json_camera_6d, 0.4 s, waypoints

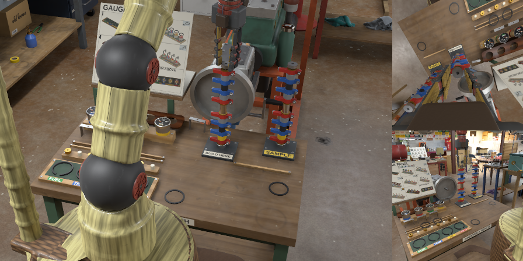R 93 -215 1466, -1 81 59, -83 -33 44, 38. Camera 1806, 2 -81 -59
{"arm": {"position": [0.093, -0.215, 1.466], "rotation": [-0.555, 0.482, -0.678, -0.832, -0.334, 0.443], "gripper": 0.038}}

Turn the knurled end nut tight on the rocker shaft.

{"arm": {"position": [0.093, -0.215, 1.466], "rotation": [-0.637, 0.444, -0.630, -0.771, -0.379, 0.512], "gripper": 0.024}}
